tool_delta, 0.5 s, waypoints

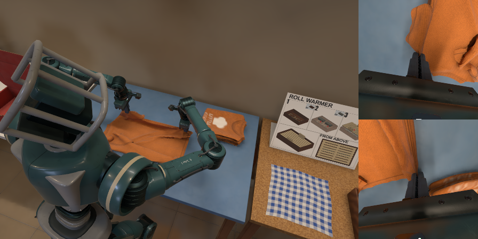R 74 936 813, 4 99 15, 26 -15 95, 2. L -248 919 921, 6 99 14, -33 15 -93, 3. Base. Camera 1808, 3 73 68, 100 -4 0

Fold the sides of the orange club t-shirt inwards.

R500477504485499502498 L503546498516500496497 B500500500
